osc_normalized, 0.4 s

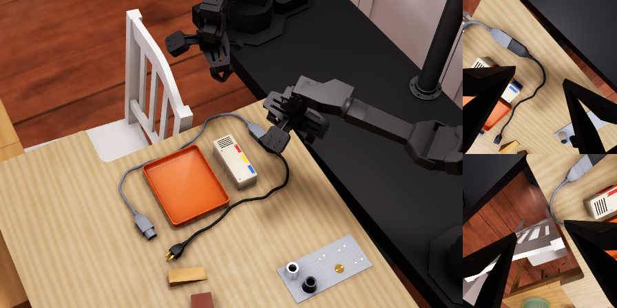R 332 -216 1031, -8 2 -100, 34 94 -1, 66. L 284 31 1020, -10 -13 -99, -42 90 -8, 66. Camera 972 773 2401, -32 -46 -83, -84 54 2

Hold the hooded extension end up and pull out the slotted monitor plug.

[-0.100, 0.271, -0.171, 0.156, 0.125, -0.619, -1.00, -0.007, -0.165, -0.174, -0.272, 0.233, 0.682, -1.00]
